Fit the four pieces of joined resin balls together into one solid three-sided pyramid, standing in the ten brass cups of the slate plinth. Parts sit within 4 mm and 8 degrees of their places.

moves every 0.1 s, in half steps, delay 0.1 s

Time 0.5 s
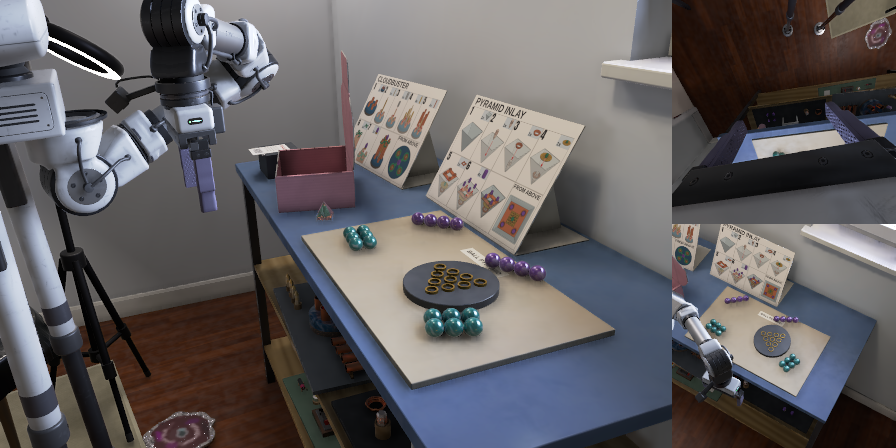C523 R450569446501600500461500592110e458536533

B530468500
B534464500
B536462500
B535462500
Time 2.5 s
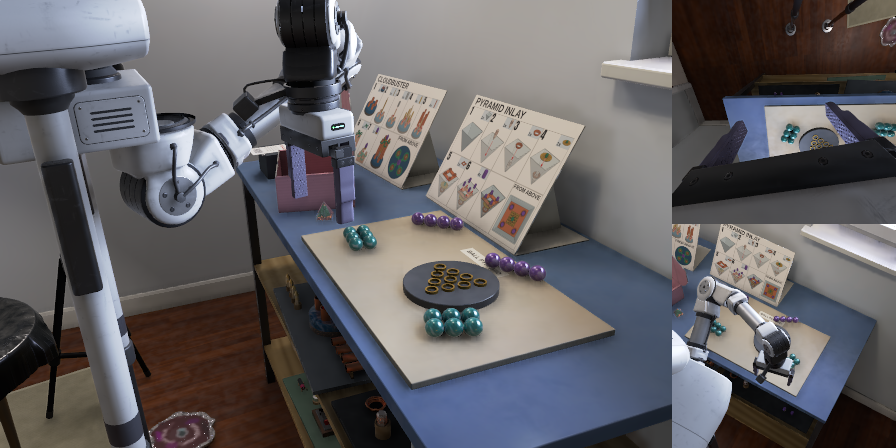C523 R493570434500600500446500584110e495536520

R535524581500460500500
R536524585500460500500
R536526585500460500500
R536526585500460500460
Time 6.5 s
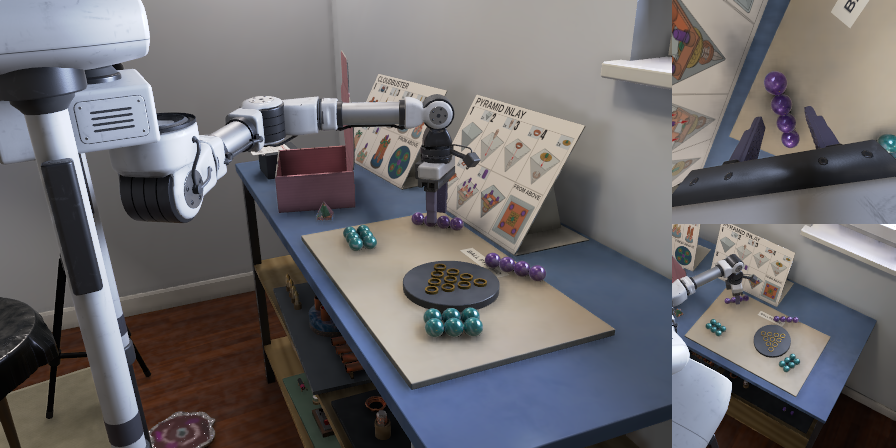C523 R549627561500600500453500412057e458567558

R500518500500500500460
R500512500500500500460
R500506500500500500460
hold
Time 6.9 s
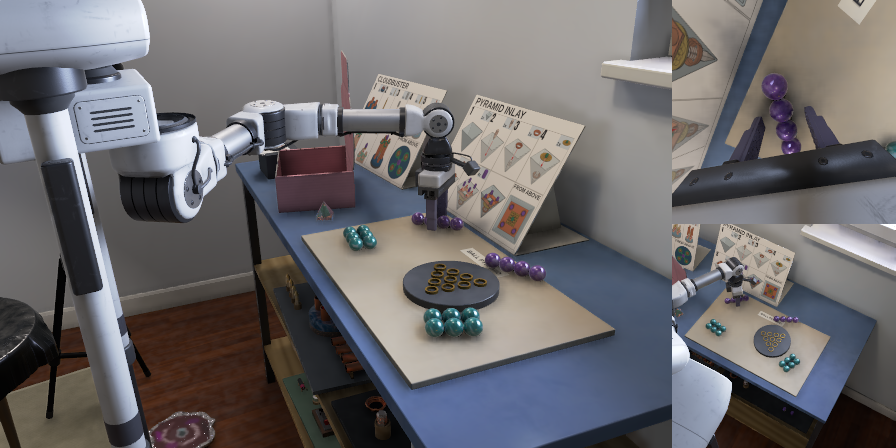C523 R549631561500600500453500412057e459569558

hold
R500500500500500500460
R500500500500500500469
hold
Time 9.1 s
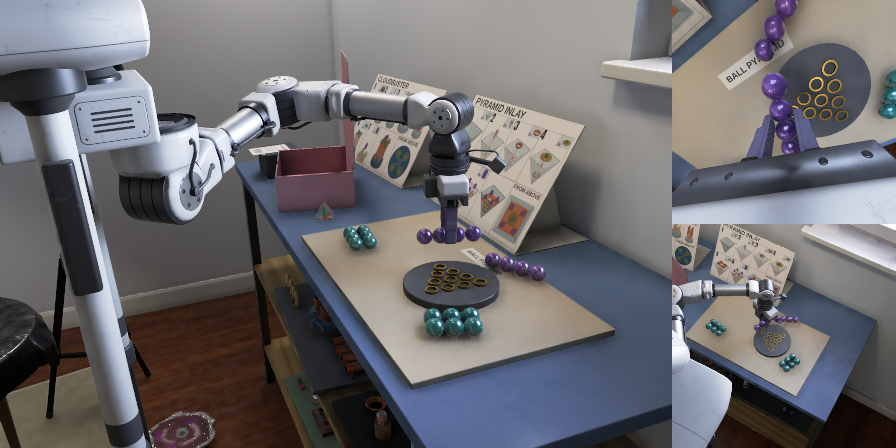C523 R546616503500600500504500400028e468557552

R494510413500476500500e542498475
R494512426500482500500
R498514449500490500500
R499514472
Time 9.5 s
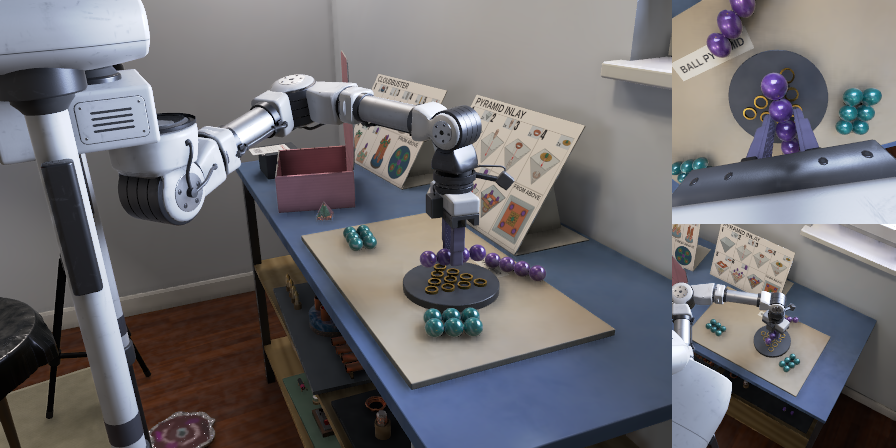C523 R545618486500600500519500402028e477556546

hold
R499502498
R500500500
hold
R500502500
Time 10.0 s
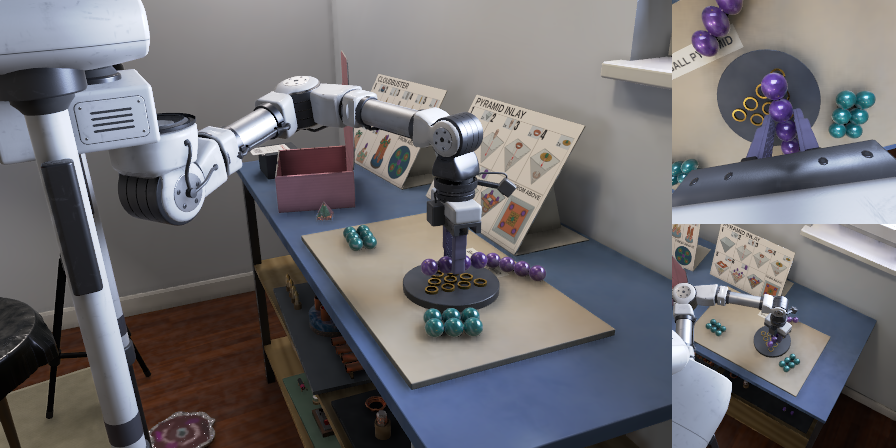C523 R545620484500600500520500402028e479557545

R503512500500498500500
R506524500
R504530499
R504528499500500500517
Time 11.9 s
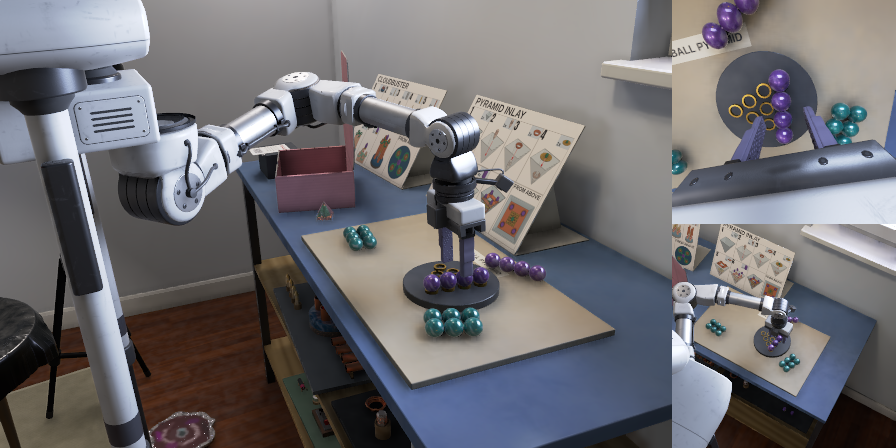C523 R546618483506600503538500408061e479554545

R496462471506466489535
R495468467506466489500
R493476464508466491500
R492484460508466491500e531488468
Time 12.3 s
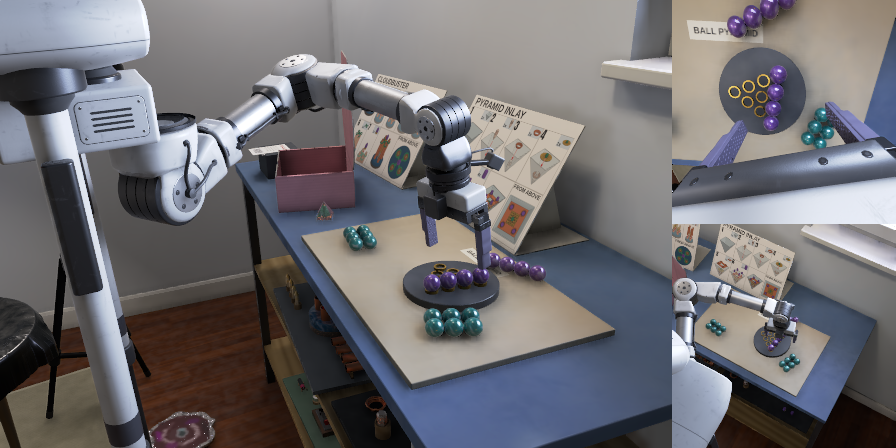C523 R545610477513599510560500420110e480545541

R491492455509466492500e541508468
R492496454509466492500e544502459
R491500455510464494500e542486451
R491506455512464492500e542482445
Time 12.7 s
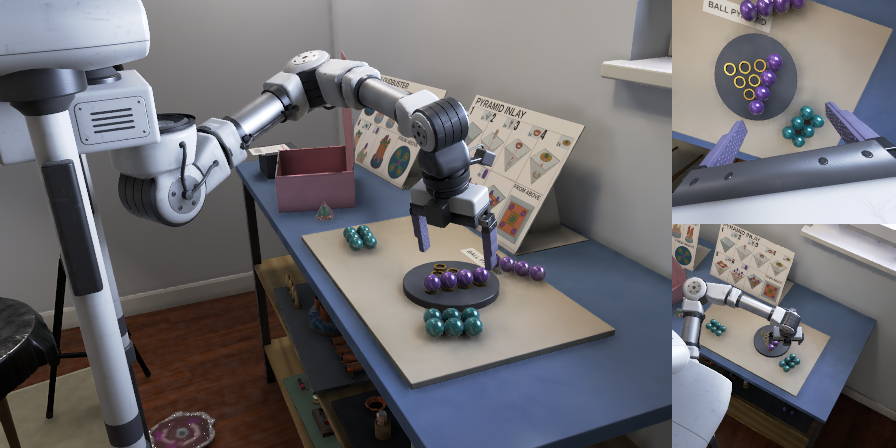C523 R543608468516597520578500437110e488544534

R491510455512466492500
R492514457512466495500
R490516458512466495500
R490520458512466495500
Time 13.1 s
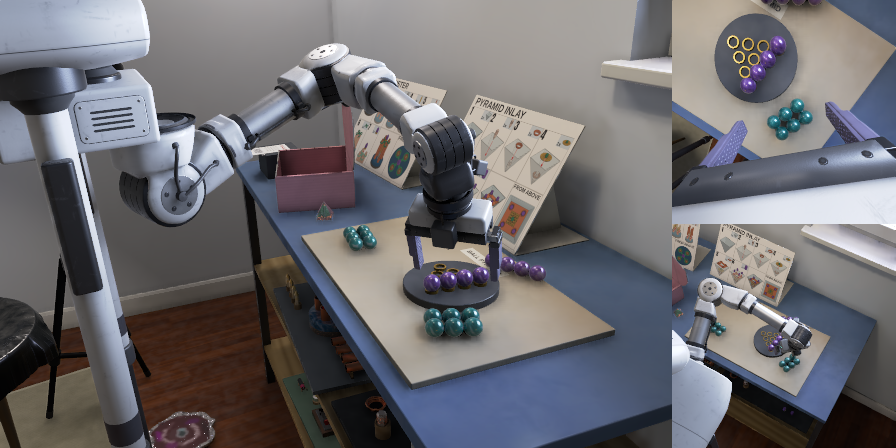C523 R541609459514594532591500459110e497541521

R492522460513466497500
R491526462511466498500
R491528468511470498500
R493526477510476499500e521504450
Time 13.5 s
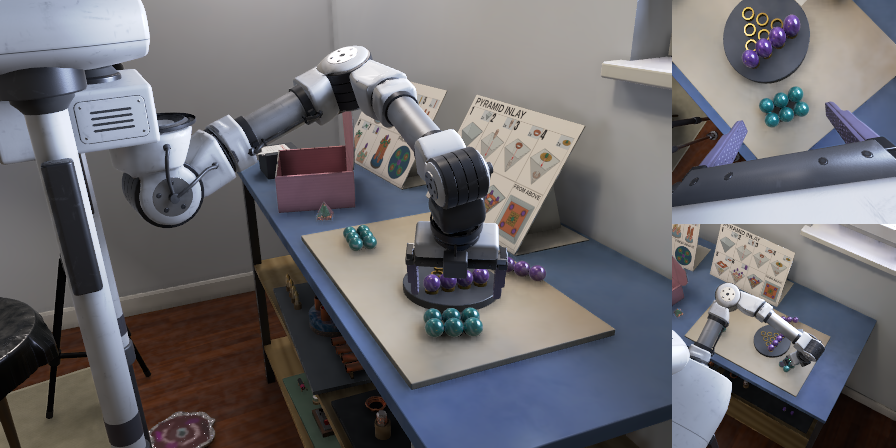C523 R540614450507590542599500483110e505541508

R495520488506486500500e511498470
R499514496
hold
hold
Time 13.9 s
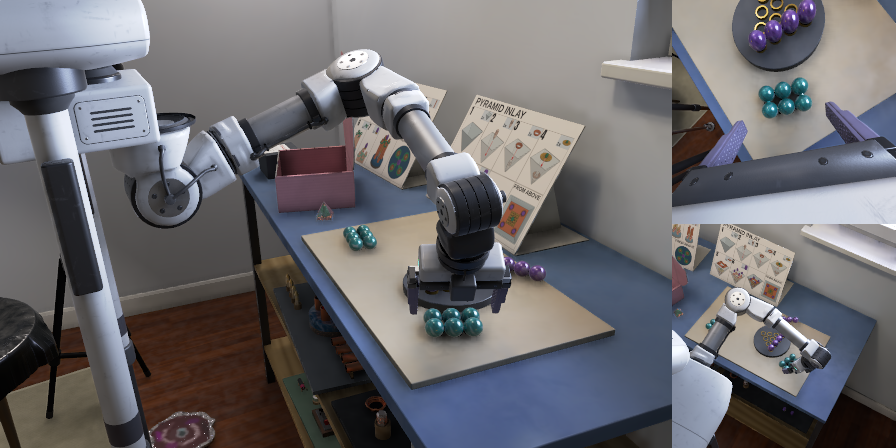C523 R539618447502588547600500495110e508542501

hold
R501514504
R503530510
R505540515
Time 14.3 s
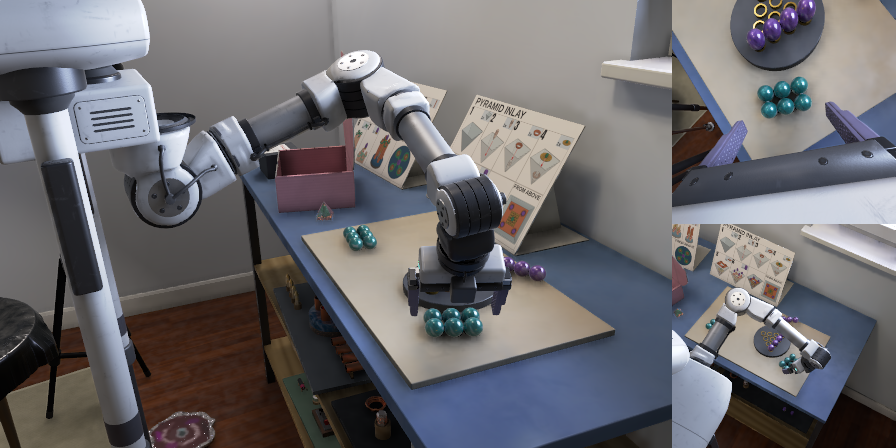C523 R539619447502588547600500495110e508543501

R504542517
R503540519
R503532516500498500460
R501520510500498500460
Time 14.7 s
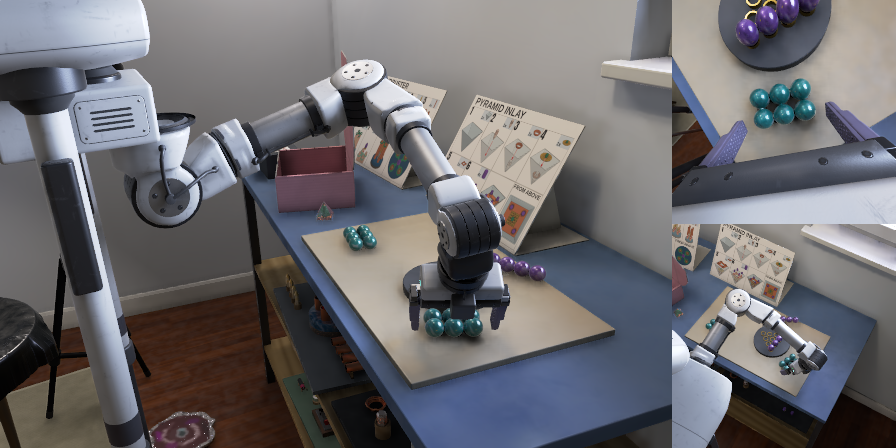C523 R540628451502588547600500495110e509547503

R500510506500500500460
R500504503499500498460
R501500502499500498460
R500500500500500500490
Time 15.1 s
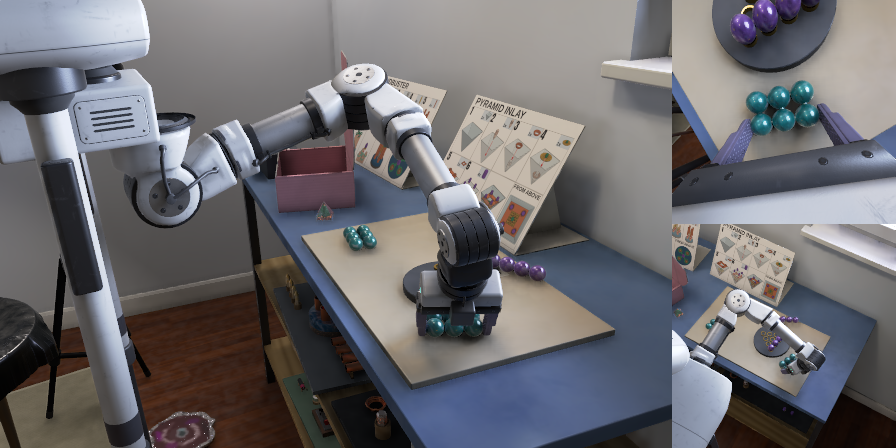C523 R540631452502588547600500495089e509548504

R500502500500500500490
R500500500500500500490
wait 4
R500494500
R501486502
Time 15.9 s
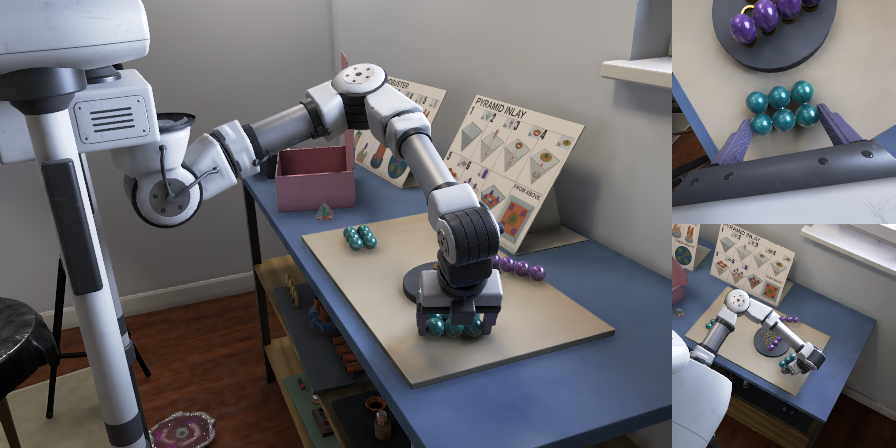C523 R540631452502588547600500495089e509548504

R501472504492498499500
R501460507482496500500
R502450514472492501500
R504446523467490502500
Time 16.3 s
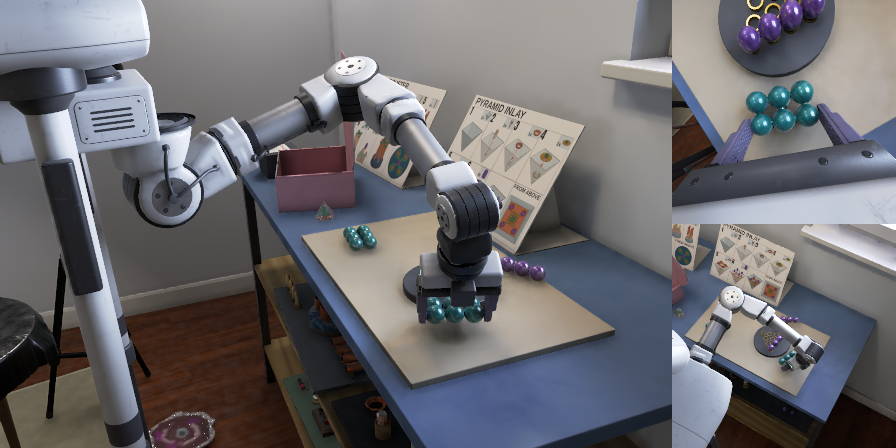C523 R540624453501592539600500497089e506545508

R505450533464490502500
R504456541463490500500
R506464547465490499500
R507470552465490499500
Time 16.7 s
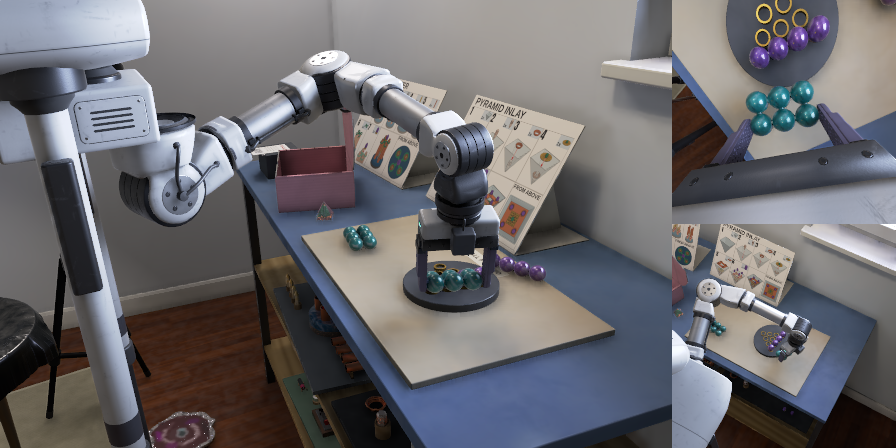C523 R541614461499599514600500505089e495544526

R507476554466490497500
R506480556466490497500
R507484557465490496500
R510490557465490496500
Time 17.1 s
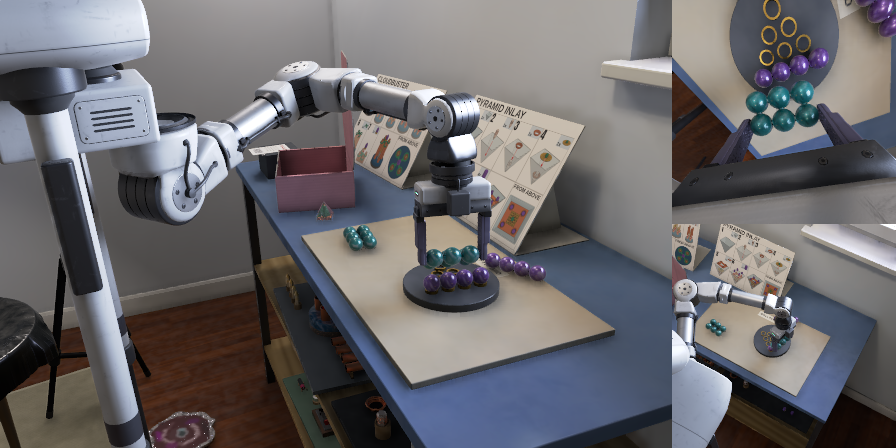C523 R542609472501599489599500512089e481550542

R508494559465490496500e434566555
R508500559466490495500
R509506553469492495500
R508510543475494495500
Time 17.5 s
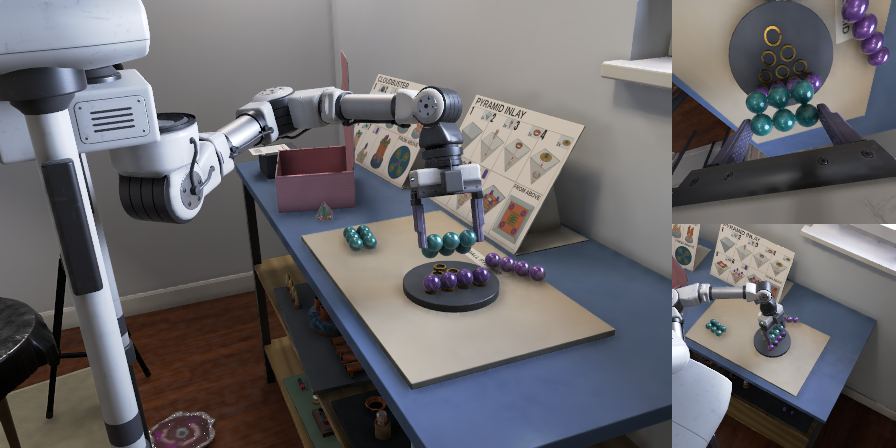C523 R544609485507593464598500519089e466562554

R507512526485496497500
R503512510
R503508500
R502504499
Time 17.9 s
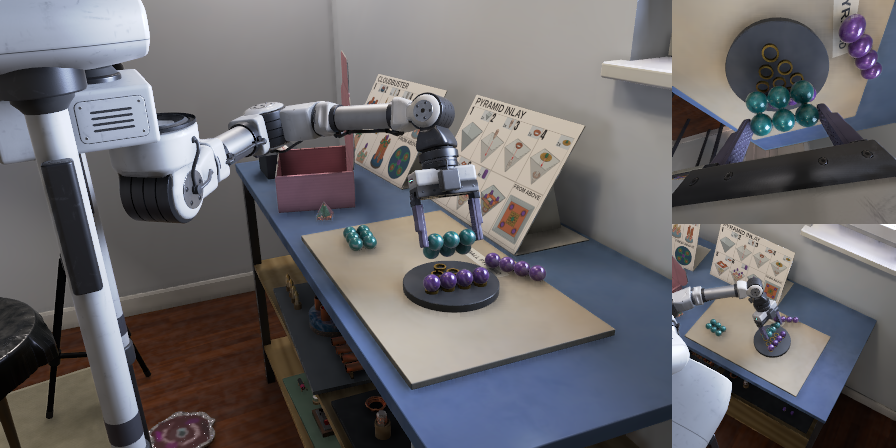C523 R545611489509589456598501521089e460570557

hold
hold
R499512493
R501526486
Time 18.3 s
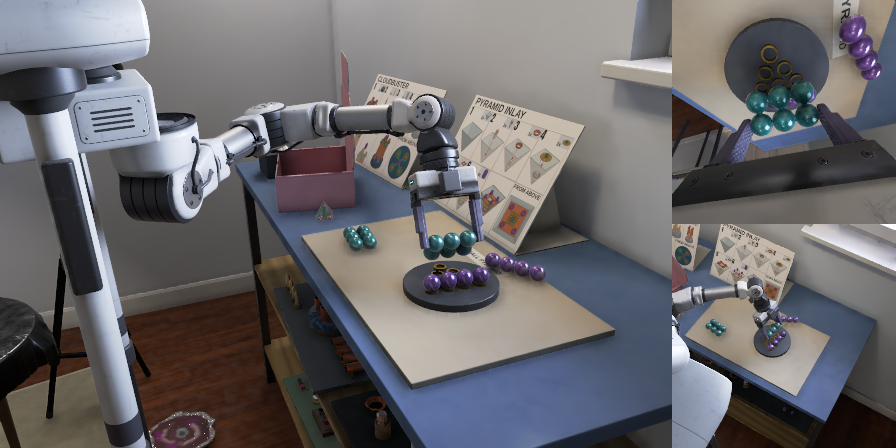C523 R545612489509589456598501521089e461570557

R503536482
R504536483
R504528486
R501520489500500500516
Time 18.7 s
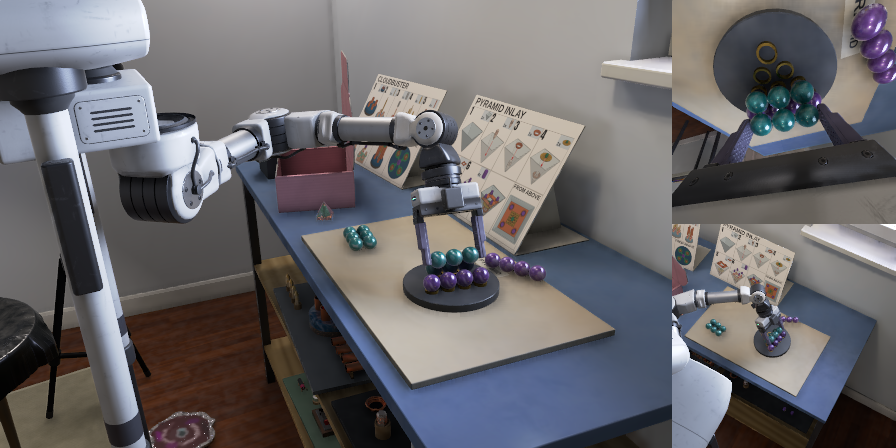C523 R546619486509589456598501521089e462573556

R500510494
R500506497
hold
hold
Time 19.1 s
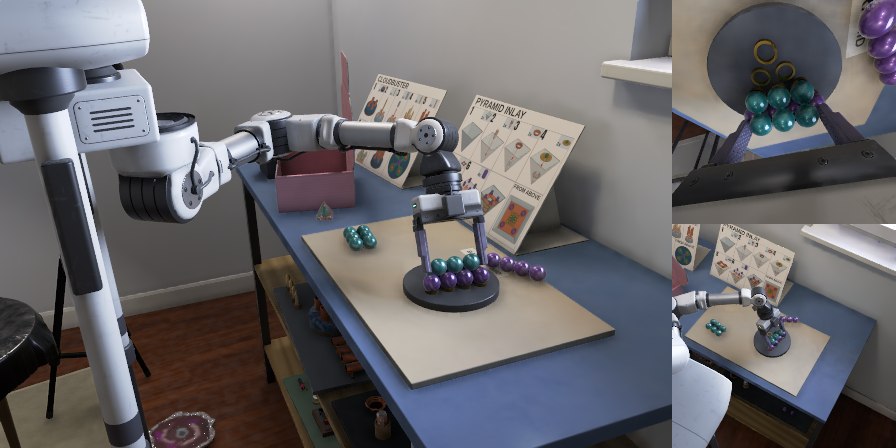C523 R546621485509589456598501521100e463574556

hold
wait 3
R498492504
R497484508502500499500
R490472519508502501500
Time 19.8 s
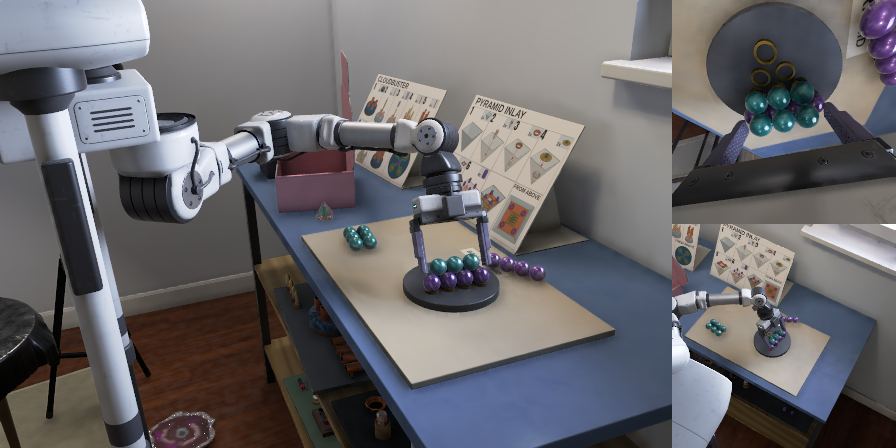C523 R546621485509589456598501521105e463574556

R482466531518502503481
R471466543526500506500
R461474552532500507500
R455482558535500507500e473442502
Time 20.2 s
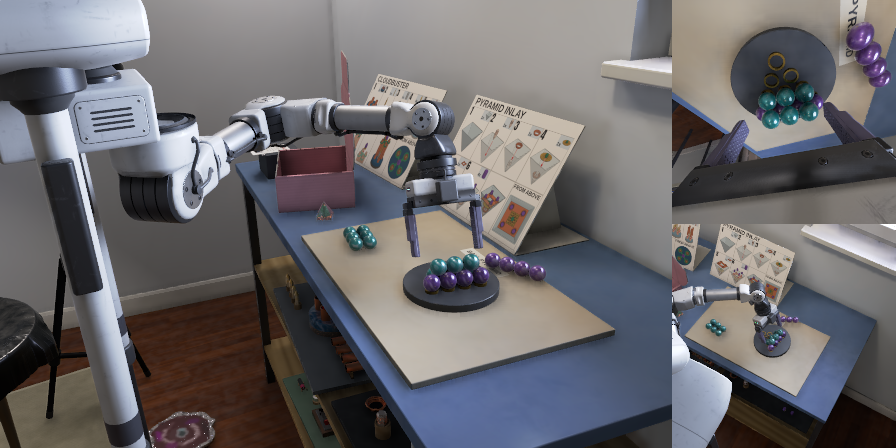C523 R542614491507594467598500520103e461565557

R452488560535500507500e472448501
R449494560535502507500e470450499
R449500560535502507500e473454497
R450504559536500508500
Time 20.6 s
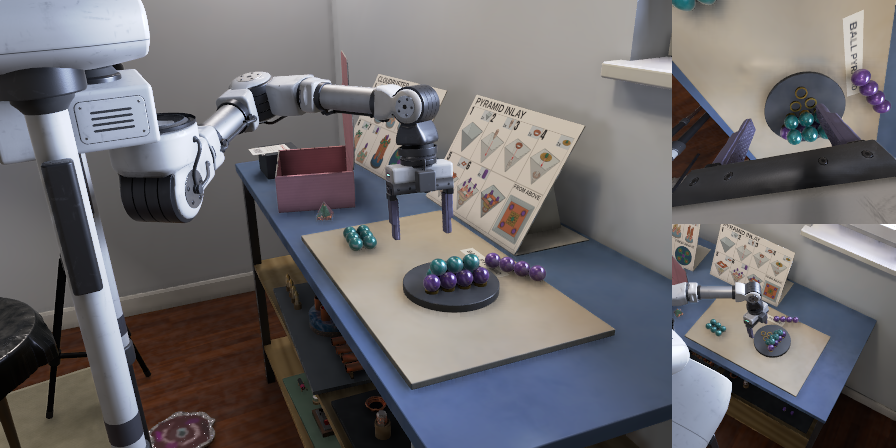C523 R532611503502600491598500520086e455554557

R450508559536500508500
R449510557535500507500
R447512558535500507500
R450514559535502507500e480496504
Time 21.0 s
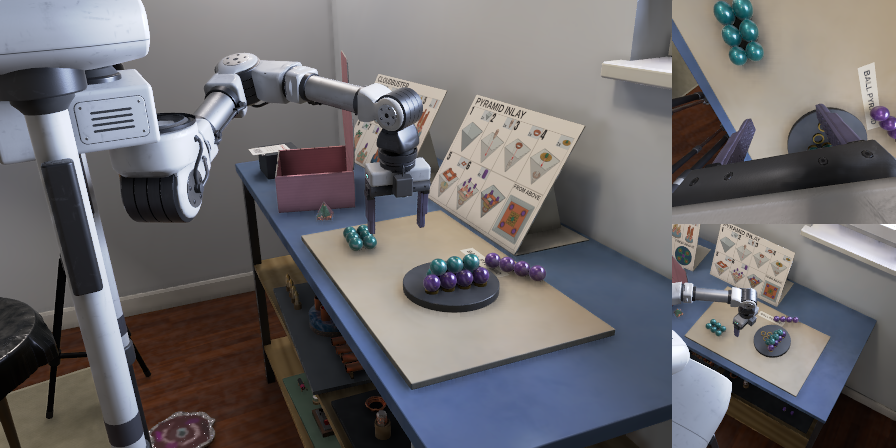C523 R521613515497599517598500520086e449545556

R452518557533502508500e485512507
R458520549529500506500e489502502
R466520543525500505500e492490497
R477518528515500503500
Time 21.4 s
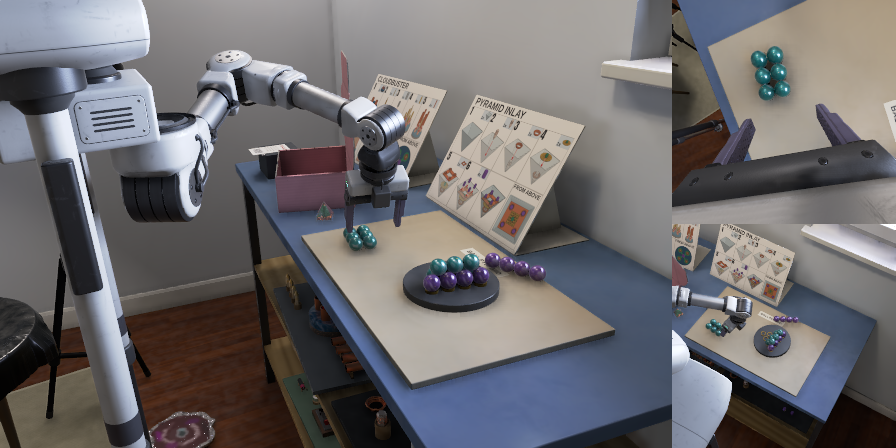C523 R511616527492592539598500519086e445544556

R487514516
R497508508
hold
hold
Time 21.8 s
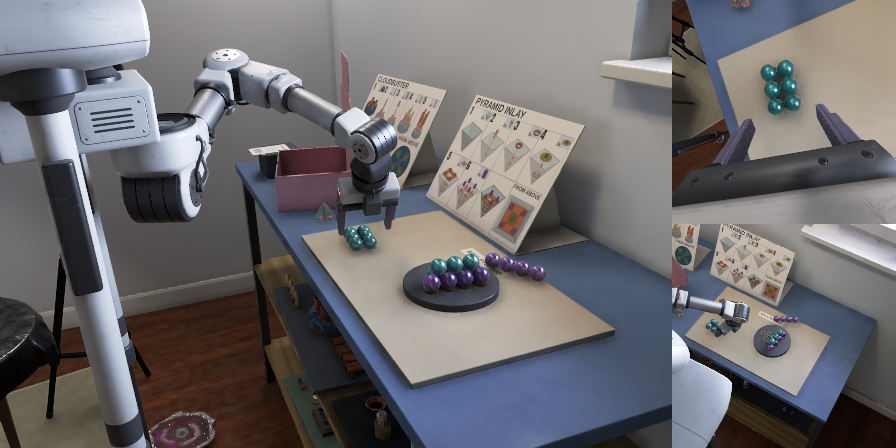C523 R507619531491589546598500519086e443543557

hold
R500512506
R498526513
R496538520
R495542522
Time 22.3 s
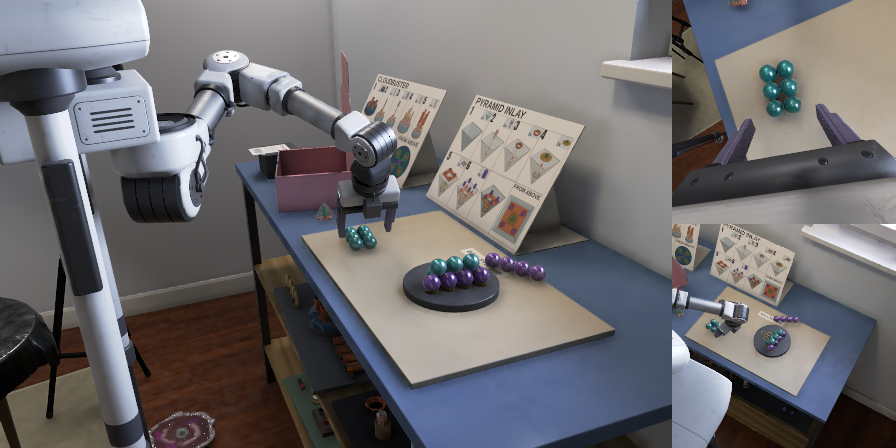C523 R507622533491589546598500519086e443545557

R496538520
R497530515502500499460
R498520510500500500460
R500510506500500500460
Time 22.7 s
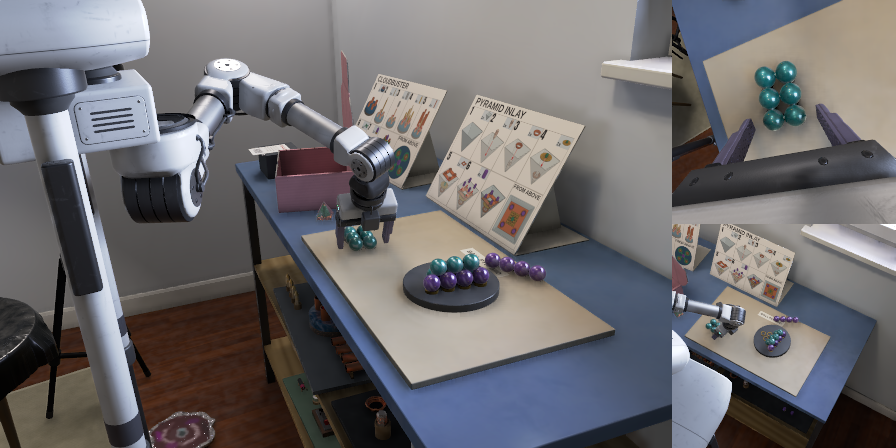C523 R506630537491588546598500519086e442549558

R500504503500500500460
R500500500500500500460
R500500500500500500490
R500500500500500500490
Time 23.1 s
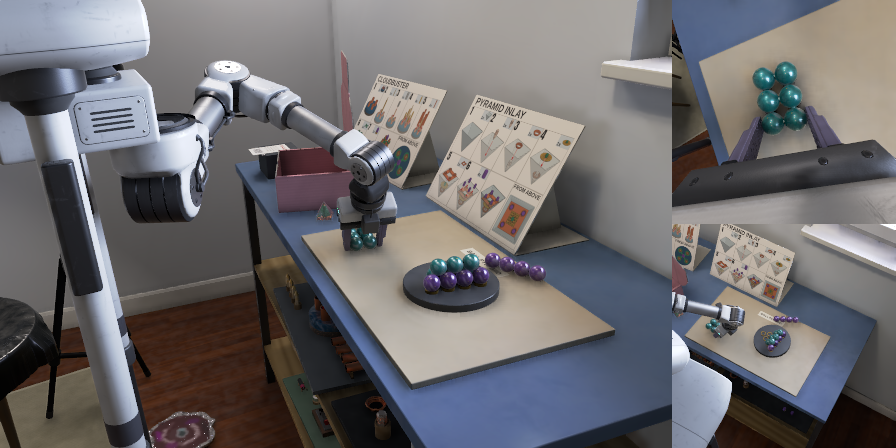C523 R506631538491588546598500520059e442549559

R500500500500500500490
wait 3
R502492496
R505484493
R508474491496500498500
R508468491492500499500
R508470491489500499500
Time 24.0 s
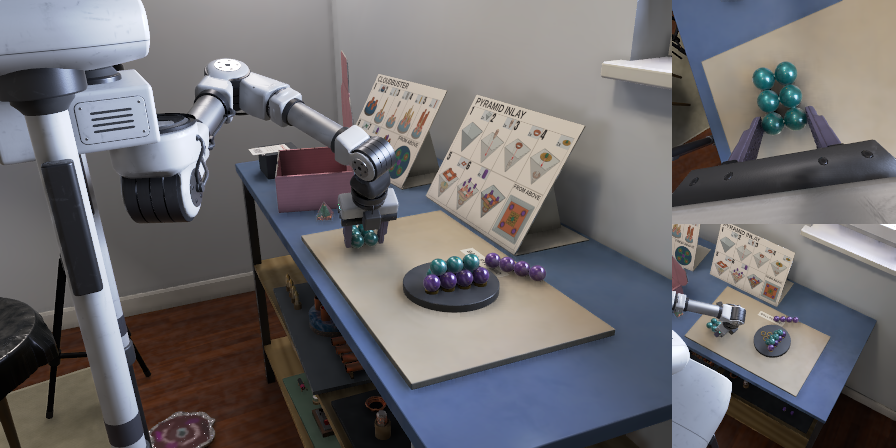C523 R507628536491589545598500519059e442548558

R506478492490500498500
hold
R500496500
hold
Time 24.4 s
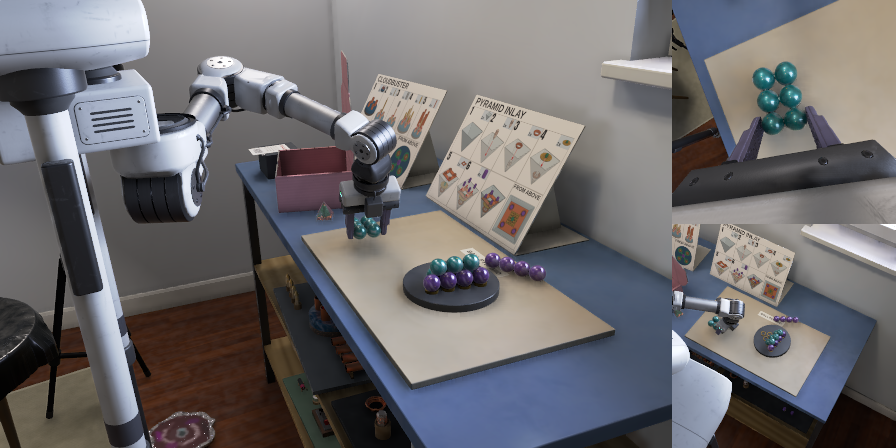C523 R508623535492592539598500520059e439547558

hold
R505494493490500498500
R513486484480500496500
R523476472472500495500
R533468458466500495500
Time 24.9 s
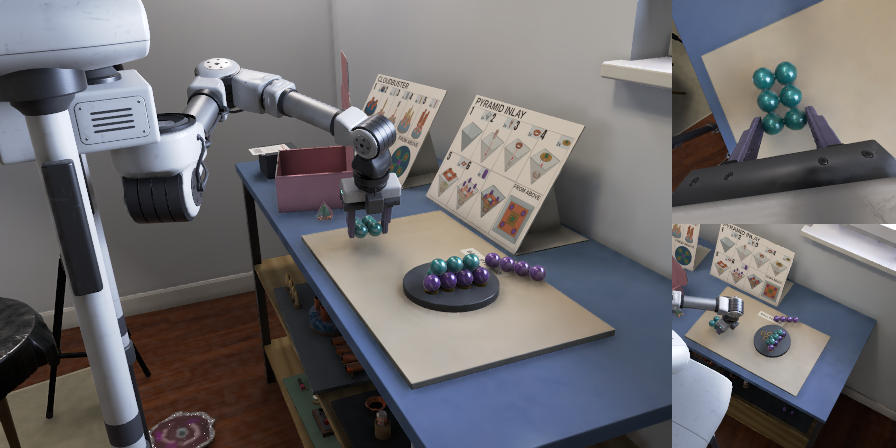C523 R510622533494594533598500520059e437548559

R545462445462498493500
R553462436462498493500
R558464432462500493500
R559466431462500493500
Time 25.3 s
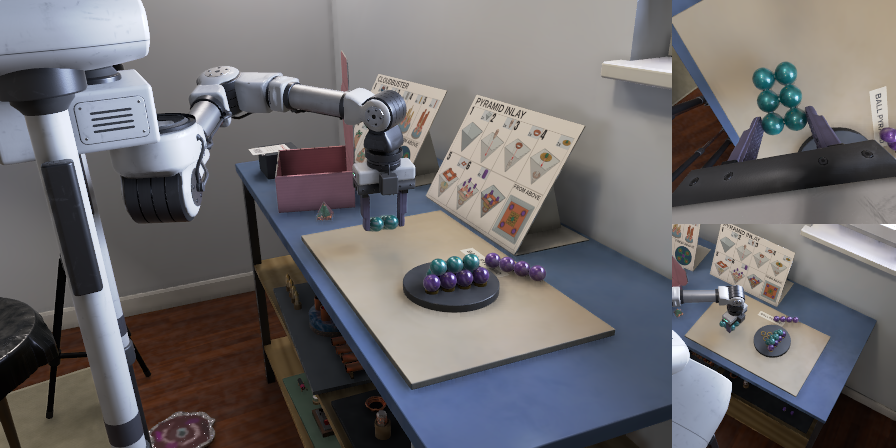C523 R518615523498600507598500520059e440552560

R559468431464498492500e544540499
R558470429464498492500
R558476429462500493500
R558480429462500493500
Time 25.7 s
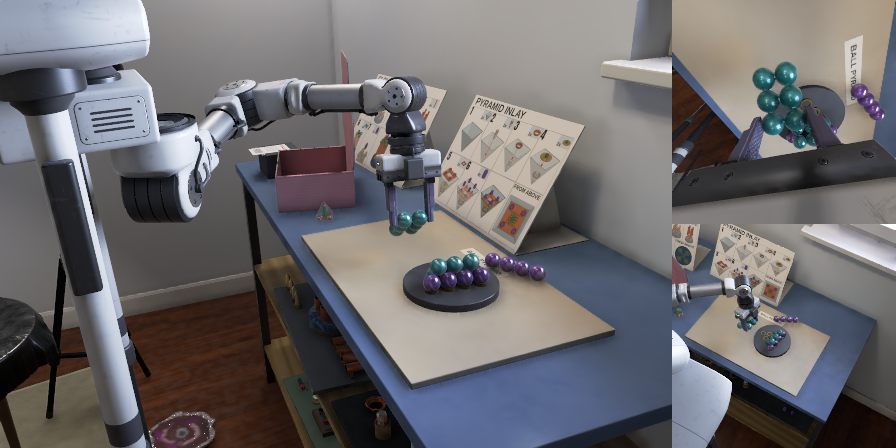C523 R531608508504598481598500521059e449560560

R555488435467498492500
R545496442474498494500
R530504461483500496500
R516508476
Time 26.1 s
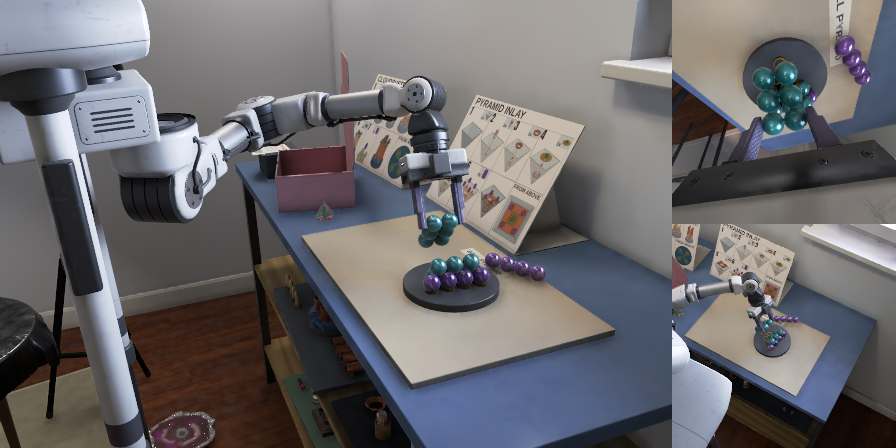C523 R542605494508590458598501521059e457568558

hold
R500502497
R500500500
hold
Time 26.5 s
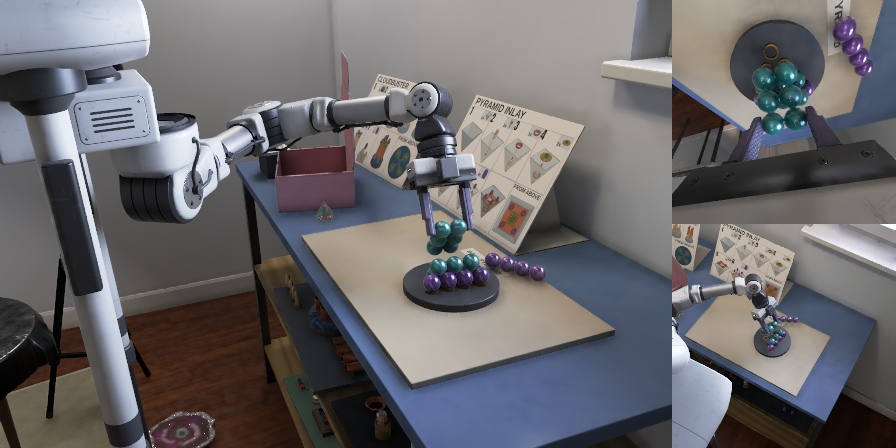C523 R544606491509589455598500521059e460570557

R500502500
R499512496
R499524490
R501530486
R504532486
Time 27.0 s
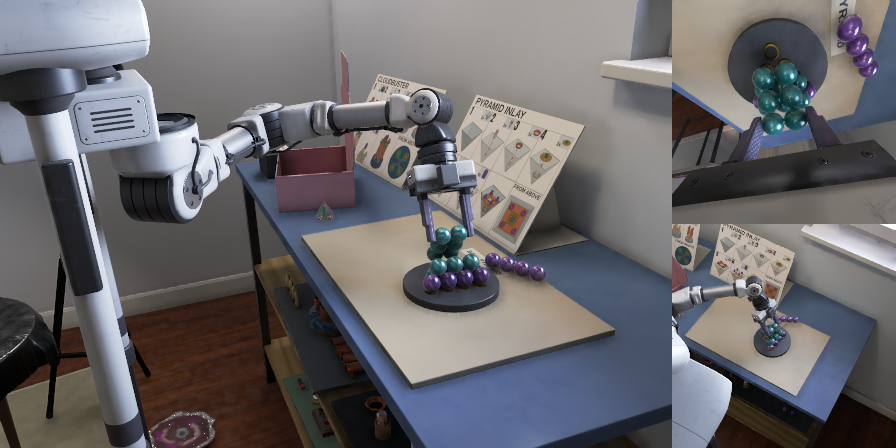C523 R544610490509589455598500521059e460571557

R502526487
R501518492500500500516
R500510494
hold
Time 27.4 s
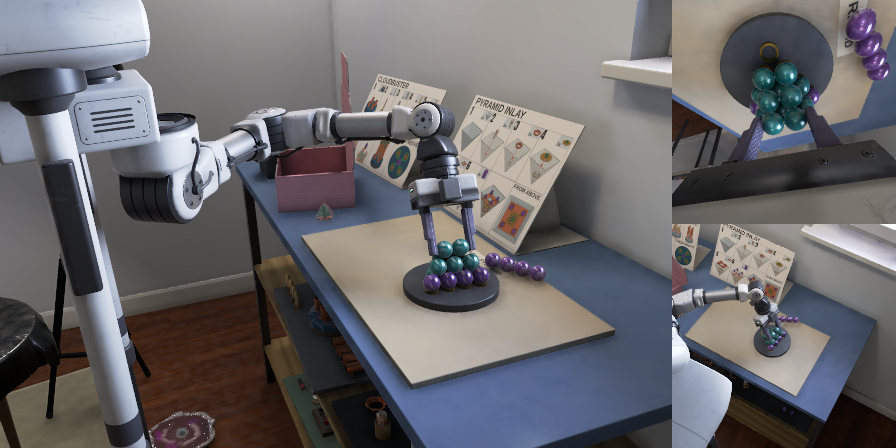C523 R545615487509589455598500521059e461573557

hold
hold
R500500500
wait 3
R500494503
R500486506503500500500
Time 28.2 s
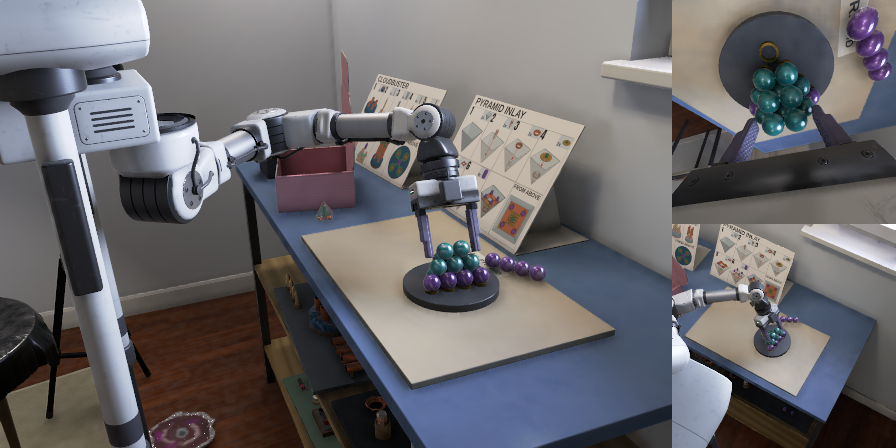C523 R545615487509589455598500521075e461573557

R503472510508494501500e507480496
R510462512514488504481e510456494
R524458516521482506500e530438482
R540462516526480509500
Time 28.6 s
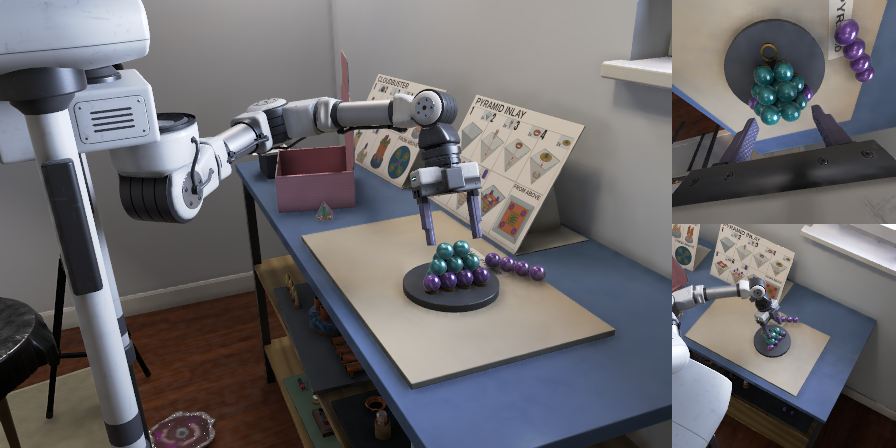C523 R546609489510592462596500526075e462568556

R554474511528478511500
R561490506528476511500
R564502503528476511500
R562510502529478512500
